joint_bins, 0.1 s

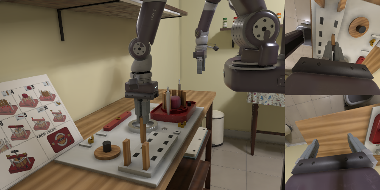R joints 43 23 21 108 0 28 -43, 323 -432 1029, 0 0 -100, 0 100 0, 94. L joints 25 21 36 102 -1 20 -113, 370 333 978, 1 1 -100, 100 1 1, 11. Torso joints 815. Base. Camera 80 936 1222, 42 -88 -24, -91 -42 -5

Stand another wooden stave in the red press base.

128 128 128 128 128 128 128 255 114 122 130 135 128 124 142 1 128 128 128 128
